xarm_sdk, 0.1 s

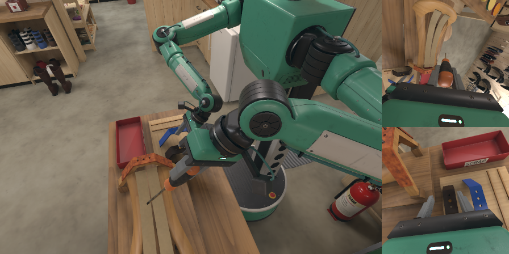R 500 119 132, 63 0 -78, 0 -100 0, 60. L 551 459 428, 59 -13 -80, 81 13 58, 29. Base. Camera 583 676 798, -16 -67 -73, -96 26 -3
right.set_servo_cartesian([499.5, 119.1, 132.1, -179.6, -39.0, -0.2])
right.set_gripper_position(461)
left.set_servo_cartesian([550.7, 459.2, 428.5, 144.0, 10.6, 91.6])
left.set_gripper_position(225)
base.move(0.0, 0.0, 0.0)

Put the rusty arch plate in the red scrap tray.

right.set_servo_cartesian([519.0, 132.9, 181.7, -179.7, -37.4, -0.2])
left.set_servo_cartesian([550.9, 459.2, 428.6, 144.0, 10.6, 91.6])
left.set_gripper_position(105)
base.move(0.1, 0.1, 0.0)
